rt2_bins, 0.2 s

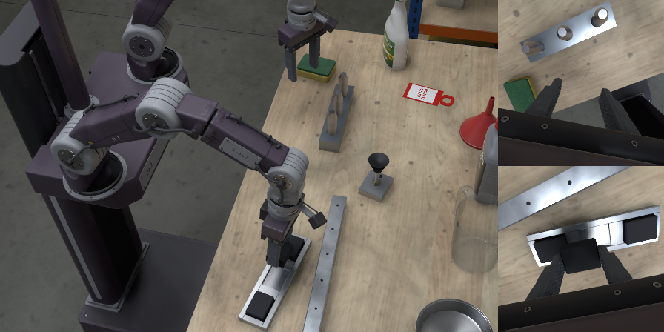R 503 -244 76, -10 -4 -99, -15 -99 5, 53. L 445 226 166, 0 0 -100, -58 -81 0, 59. Camera 759 -1033 1321, -23 61 -76, 96 28 -7

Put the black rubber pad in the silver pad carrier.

0 127 109 117 126 129 125 144 128 128 128 128 128 128 118
